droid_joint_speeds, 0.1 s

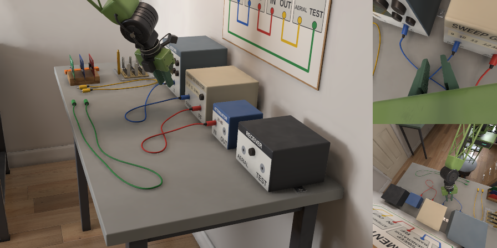R joints -2 51 83 40 29 -73, 1075 109 881, 37 33 -87, 67 -74 1, 26. Torso joints 594. Base. Camera 885 -1241 1344, 17 90 -40, 98 -18 2

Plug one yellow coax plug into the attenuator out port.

[0.00, 0.00, 0.00, 0.10, 0.38, -0.79, 0.75, 0.000, 0.000, 0.000, 0.00]
